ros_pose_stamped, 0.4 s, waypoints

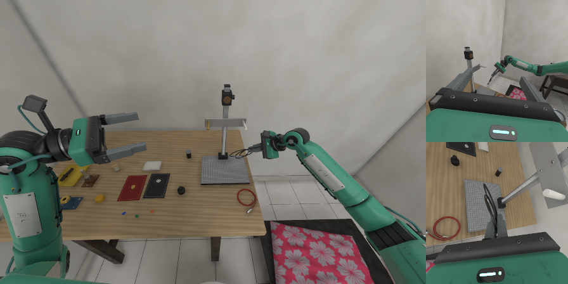R 670 -135 227, 39 62 -68, 84 7 54, 3. L 425 218 499, 52 -85 -7, -85 -51 -11, 110. Camera 139 6 721, 76 6 -65, 8 -100 0
right_pose: {position: {x: 0.6703, y: -0.1354, z: 0.2271}, orientation: {x: -0.553, y: -0.731, z: -0.398, w: 0.035}}
right_gripper: {position: 0.0033}
left_pose: {position: {x: 0.4254, y: 0.2181, z: 0.4988}, orientation: {x: 0.617, y: -0.393, z: 0.613, w: 0.298}}
left_gripper: {position: 0.1100}

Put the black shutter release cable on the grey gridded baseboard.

right_pose: {position: {x: 0.7123, y: -0.0488, z: 0.1387}, orientation: {x: -0.378, y: -0.839, z: -0.385, w: -0.072}}
right_gripper: {position: 0.0002}
left_pose: {position: {x: 0.4259, y: 0.2190, z: 0.4985}, orientation: {x: 0.617, y: -0.393, z: 0.613, w: 0.298}}
